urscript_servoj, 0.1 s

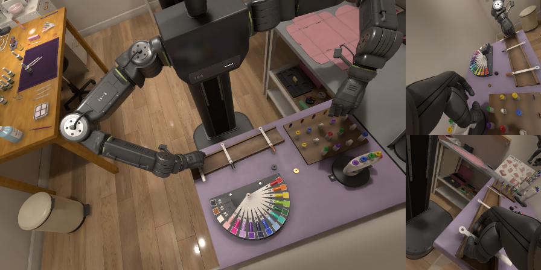R joints 70 69 -103 119 107 -47 -57, 318 -189 19, -18 -1 -98, -5 100 0, 6, tips 15 25 91, 15 53 92, 5 36 62, -8 34 55, -18 33 50. L joints 111 87 -109 123 105 -56 -21, 417 282 210, 0 0 -100, -59 80 0, 7, tips 14 -25 91, 15 -53 92, 6 -36 63, -8 -34 55, -18 -33 50. Torso joints 694. Base. Camera 684 -107 809, -51 -2 -86, 30 93 -20
servoj([1.2135, 1.1993, -1.8008, 2.0740, 1.8617, -0.8244, -0.9898]) # right
rq_move(235) # right
set_thumb([0.015, 0.025, 0.091]) # right
set_index([0.015, 0.053, 0.092]) # right
set_middle([0.005, 0.036, 0.062]) # right
set_ring([-0.008, 0.034, 0.055]) # right
set_little([-0.018, 0.033, 0.050]) # right
servoj([1.9458, 1.5184, -1.9084, 2.1498, 1.8263, -0.9757, -0.3734]) # left
rq_move(234) # left
set_thumb([0.014, -0.025, 0.091]) # left
set_index([0.015, -0.053, 0.092]) # left
set_middle([0.006, -0.036, 0.063]) # left
set_ring([-0.008, -0.034, 0.055]) # left
set_little([-0.018, -0.033, 0.050]) # left
set_torso([0.694])
set_base([0.000, 0.000, 0.0000])

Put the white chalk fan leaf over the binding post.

servoj([1.2041, 1.1924, -1.8032, 2.0648, 1.8590, -0.8179, -0.9964]) # right
rq_move(234) # right
set_thumb([0.014, 0.026, 0.090]) # right
rq_move(235) # left
set_index([0.014, -0.053, 0.092]) # left
set_middle([0.006, -0.036, 0.062]) # left
set_little([-0.018, -0.033, 0.049]) # left
set_base([0.000, 0.000, 0.0002])
